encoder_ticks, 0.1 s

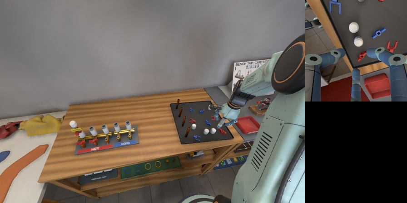R joints 36 24 110 6 43 13, 369 -269 983, 0 1 -100, 60 -80 -1, 48, tips 0 -32 147, 28 16 147, -28 16 147. Torso joints 306. Base. Head -11 45. Camera 50 195 1561, 69 -13 -71, -18 -98 0
2458,2318,3296,2111,2533,2201,48,0,-32,147,28,16,147,-28,16,147,306,0,0,2048,1928,2561

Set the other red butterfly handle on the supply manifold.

2499,2383,3245,2110,2519,2205,48,0,-32,147,28,16,147,-28,16,147,306,0,0,2048,1928,2561
